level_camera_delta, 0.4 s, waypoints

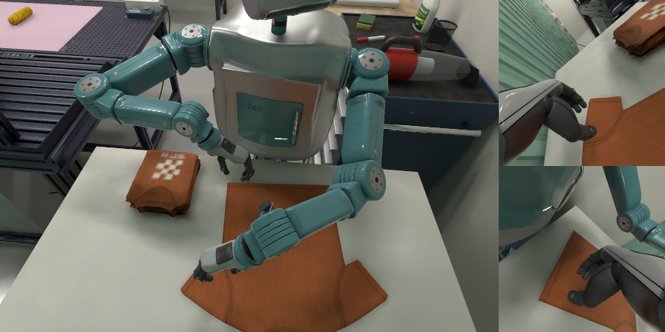R -32 649 515, 0 100 0, 97 0 -23, 37, tips 15 21 124, 21 73 125, 4 72 125. L -54 647 228, 0 100 1, 99 0 13, 40, tips 15 -20 124, 21 -74 126, 4 -74 125. Base. Camera 751, 1 77 64, 100 -1 0

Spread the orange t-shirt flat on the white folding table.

R500570510500476500499t500500500i500500500m500500500 L439573502500517500499t500500500i500500499m500501500
